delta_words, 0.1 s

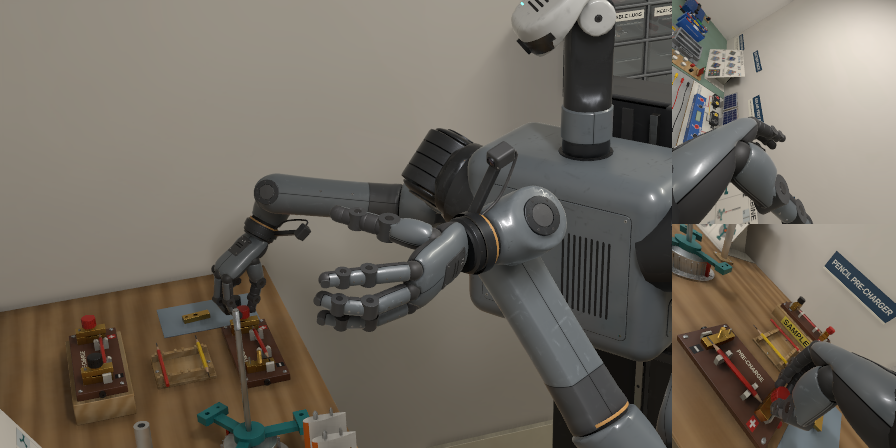R -233 976 1808, 0 100 1, -85 0 -52, 14, tips 16 29 124, 25 60 125, 6 59 125, -14 42 57. L -28 480 997, -98 -17 7, 11 -23 97, 96, tips 17 13 122, 29 -106 123, 6 -107 125, -18 -107 121. Base. Camera 1819, -3 41 91, 100 6 0

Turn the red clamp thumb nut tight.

R left 2 up 1 tipnear 1 cw 28 close 14t506540481i498480491m500478488r500500500 L right 0 B500500500
